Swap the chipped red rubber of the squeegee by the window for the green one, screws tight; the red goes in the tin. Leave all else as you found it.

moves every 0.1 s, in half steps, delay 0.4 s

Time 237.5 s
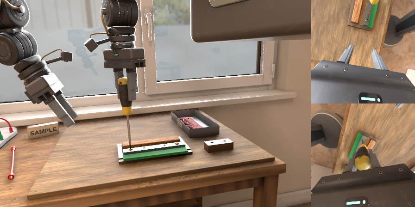C513 R480528396500600500429500570033e536439410 L445540388547588510521500402056e415458322

hold
hold
hold
R503504501
R503506501500504500500
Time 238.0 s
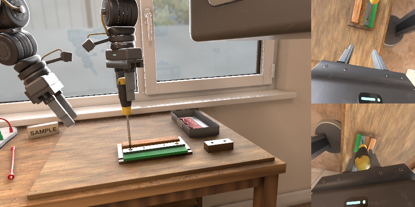C513 R480528396500600500437500578033e536439410 L445540388547588510521500402056e415457322

R503508501500526500500e500502500
R503506501502550499500e499500498
R500506500502564499500
R500506500499564498500e499500498
R501506502500544500500
R501506502500522500500
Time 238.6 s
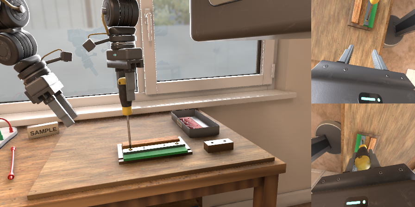C513 R480528396499600500443500582032e536439411 L445540388547588510521500402056e415457322

hold
hold
R501496502500492500500
R501486502500478500500
R501470502500466500500
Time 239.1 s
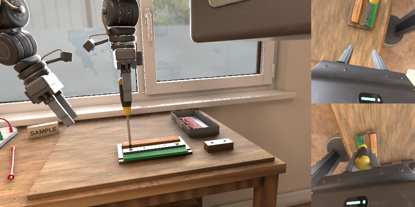C513 R480528396500600501477499597033e536438410 L445540388547588510521500402056e415458322

R500462500500458500500
R499472498500440500500e500458488
R498488501502420499500
R498498501502408499500 L500500500
R498500501500406500500
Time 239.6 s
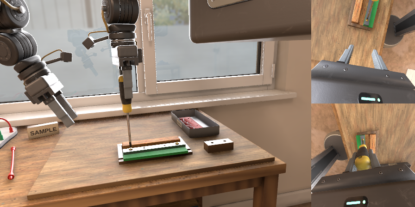C513 R480526396500600500464500593033e536435410 L445540388547588510521500402056e415458322

R500500500500408500500
R500500500500406500500
R499498498500408500500
R499498498500412500500e498490492
R499498498500444500500
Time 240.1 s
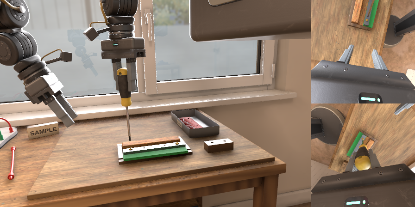C513 R480522396500600501413500549033e536427407 L445540388547588510521500402056e415457322

R500500500500478500500
hold
hold
hold
R500500509502490503500
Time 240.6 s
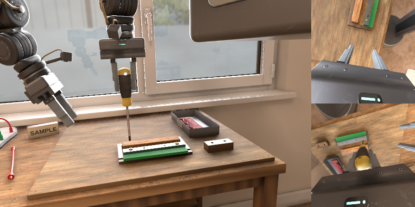C513 R480522396500600501403500477033e536424405 L445540388547588510521500402056e415457322

R502500520504480507500e514500520
R504500528506472510500e522504531
R503500530505468513500
R503500533505466513500
R501498534507466512500
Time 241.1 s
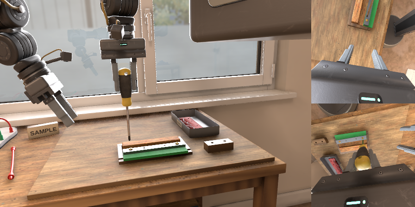C513 R480522397498600502404499471033e536424405 L445540388547588510521500402056e415457322

R503500533507466512500
R503502533505466513500
R503502537505466513500
R504502539508466514500
R503502537508466514500
